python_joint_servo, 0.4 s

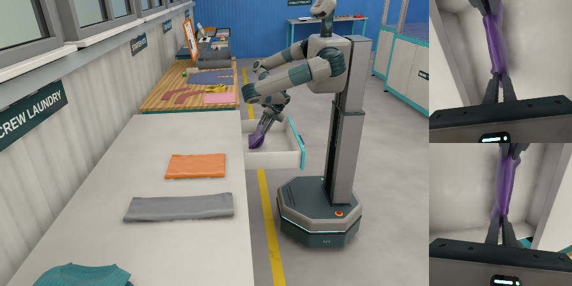R joints 62 40 -121 140 12 -90 24, 392 -182 763, 47 1 -88, 88 0 47, 9. L joints 73 -1 -127 124 36 -93 49, 391 -32 762, 47 0 -88, -88 0 -47, 10. Torso joints 741. Base. Camera 569 1792 1632, 7 -89 -46, -100 -5 -6
right.servo_j([1.085, 0.698, -2.109, 2.442, 0.208, -1.571, 0.413])
right.gripper.move(0.009)
left.servo_j([1.280, -0.018, -2.208, 2.156, 0.620, -1.616, 0.850])
left.gripper.move(0.010)
torso.move(0.741)
base.move(0.000, 0.000, 0.000)

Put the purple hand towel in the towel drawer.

right.servo_j([1.078, 0.691, -2.132, 2.443, 0.194, -1.573, 0.433])
right.gripper.move(0.005)
left.servo_j([1.263, -0.024, -2.216, 2.156, 0.612, -1.623, 0.858])
left.gripper.move(0.006)
